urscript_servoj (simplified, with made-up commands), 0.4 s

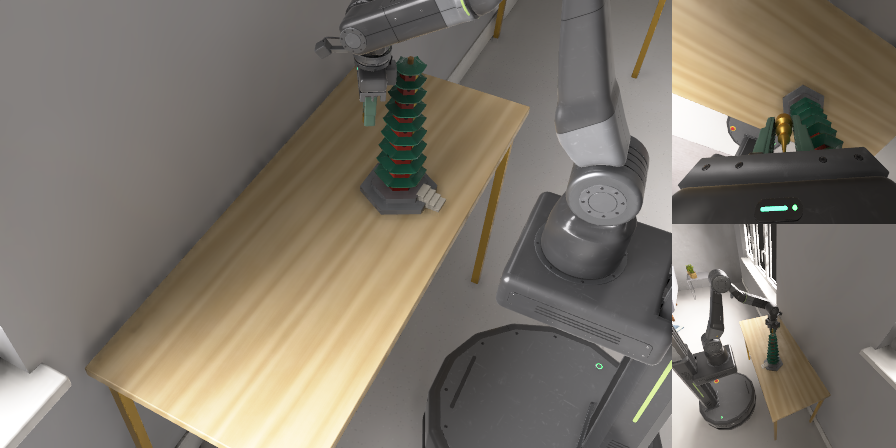R joints -6 28 93 0 59 -24, 506 -20 973, 0 0 -100, 50 -86 0, 23. Torso joints 441. Base. Camera 59 966 1852, 31 -60 -74, -89 -47 0
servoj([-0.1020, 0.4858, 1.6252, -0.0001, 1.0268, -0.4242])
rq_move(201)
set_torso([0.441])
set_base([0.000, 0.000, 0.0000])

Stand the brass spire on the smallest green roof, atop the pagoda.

servoj([0.0028, 0.3453, 1.5285, -0.0025, 1.2668, -0.5274])
rq_move(219)
